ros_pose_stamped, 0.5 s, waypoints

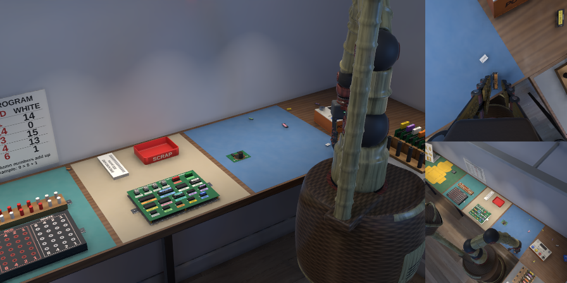R 266 -316 45, 0 1 -100, -73 -68 0, 27. Base. Camera -520 1213 990, 60 -63 -49, -73 -69 -1
pose: {position: {x: 0.2660, y: -0.3158, z: 0.0453}, orientation: {x: -0.916, y: 0.400, z: 0.001, w: 0.002}}
gripper: {position: 0.0266}
base: {forward: 0.0000, left: 0.0000, turn_left: 0.000}

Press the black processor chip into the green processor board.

pose: {position: {x: 0.2664, y: -0.3135, z: 0.0459}, orientation: {x: -0.916, y: 0.400, z: 0.001, w: 0.002}}
